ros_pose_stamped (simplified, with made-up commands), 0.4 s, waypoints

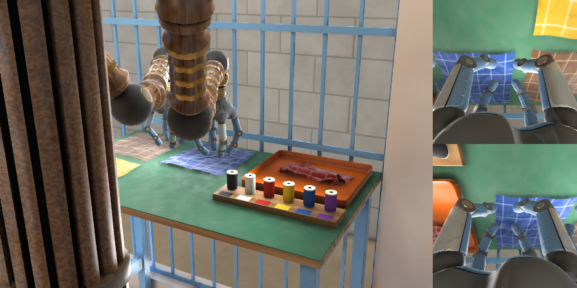R 658 60 63, 0 0 -100, 70 72 0, 56, tips 0 -38 179, 38 0 179, 0 37 179, -38 0 179. L 656 252 64, 0 0 -100, -71 70 0, 55, tips 0 38 179, 38 0 179, 0 -38 179, -38 0 179. Base. Camera -643 -750 618, 80 50 -33, 52 -85 -2
right_pose: {position: {x: 0.6580, y: 0.0605, z: 0.0626}, orientation: {x: -0.375, y: -0.927, z: -0.001, w: 0.000}}
right_gripper: {position: 0.0555}
right_thumb: {thumb_x: 0.0000, thumb_y: -0.0377, thumb_z: 0.1789}
right_index: {index_x: 0.0375, index_y: -0.0002, index_z: 0.1787}
right_middle: {middle_x: 0.0000, middle_y: 0.0374, middle_z: 0.1789}
right_ring: {ring_x: -0.0377, ring_y: 0.0002, ring_z: 0.1790}
left_pose: {position: {x: 0.6562, y: 0.2516, z: 0.0640}, orientation: {x: -0.387, y: 0.922, z: -0.001, w: 0.000}}
left_gripper: {position: 0.0555}
left_thumb: {thumb_x: 0.0000, thumb_y: 0.0375, thumb_z: 0.1788}
left_index: {index_x: 0.0376, index_y: 0.0000, index_z: 0.1789}
left_middle: {middle_x: -0.0001, middle_y: -0.0375, middle_z: 0.1789}
left_ring: {ring_x: -0.0375, ring_y: 0.0001, ring_z: 0.1789}
base: {forward: 0.0000, left: 0.0000, turn_left: 0.000}

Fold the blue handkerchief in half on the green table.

right_pose: {position: {x: 0.6589, y: 0.0621, z: 0.0452}, orientation: {x: -0.375, y: -0.927, z: -0.001, w: 0.000}}
right_gripper: {position: 0.0558}
right_thumb: {thumb_x: 0.0000, thumb_y: -0.0374, thumb_z: 0.1788}
right_index: {index_x: 0.0375, index_y: -0.0002, index_z: 0.1790}
right_middle: {middle_x: 0.0000, middle_y: 0.0377, middle_z: 0.1791}
right_ring: {ring_x: -0.0381, ring_y: 0.0002, ring_z: 0.1791}
left_pose: {position: {x: 0.6581, y: 0.2500, z: 0.0466}, orientation: {x: -0.387, y: 0.922, z: -0.001, w: 0.001}}
left_gripper: {position: 0.0549}
left_thumb: {thumb_x: 0.0000, thumb_y: 0.0369, thumb_z: 0.1785}
left_index: {index_x: 0.0380, index_y: 0.0000, index_z: 0.1790}
left_middle: {middle_x: -0.0001, middle_y: -0.0375, middle_z: 0.1793}
left_ring: {ring_x: -0.0374, ring_y: 0.0001, ring_z: 0.1793}
